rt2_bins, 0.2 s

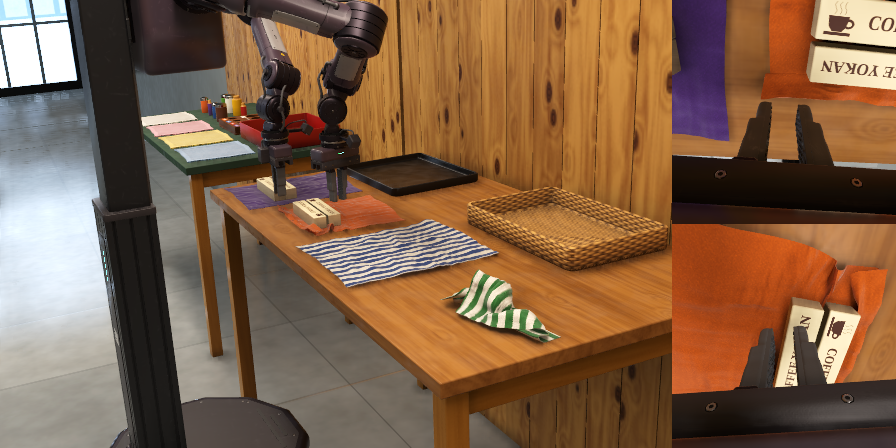R 377 -74 69, 0 0 -100, -98 -21 0, 16. L 290 88 61, 0 0 -100, -5 -100 0, 21. Base. Camera -367 -1773 588, 38 87 -30, 91 -41 -6

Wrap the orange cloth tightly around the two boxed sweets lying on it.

0 123 124 129 128 128 149 218 128 128 128 128 128 128 207 128 128 128
